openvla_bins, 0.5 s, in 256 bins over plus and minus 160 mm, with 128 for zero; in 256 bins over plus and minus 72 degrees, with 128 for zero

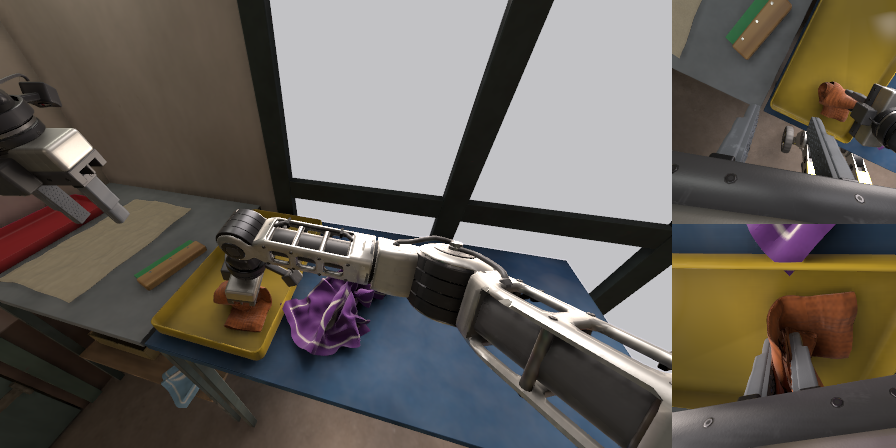R -180 150 509, -20 64 74, -4 75 -66, 13. L -350 -15 346, 0 64 77, 100 0 0, 50. Base. Head 0 39. Camera 478, 0 -78 -63

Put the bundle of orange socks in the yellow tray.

130 139 125 162 129 126 17 128 128 128 128 128 128 115 128 128 128 128 128
